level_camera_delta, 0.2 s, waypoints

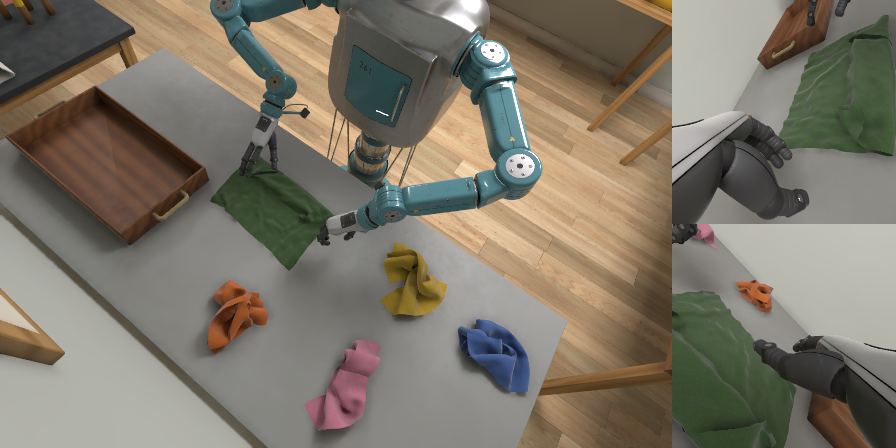R -118 894 693, -8 99 -15, -48 -16 -86, 46, tips 72 69 100, 25 131 109, 4 130 120. L 111 904 448, 1 100 1, 99 -1 14, 40, tips 15 -20 124, 21 -74 125, 4 -75 126. Base. Camera 1792, 10 87 48, 99 -12 0

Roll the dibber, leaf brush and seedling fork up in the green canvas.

R500500500500500500480t486534475i501511490m501517488 L500500500500500500501t500500500i500500500m500500500 B500500500
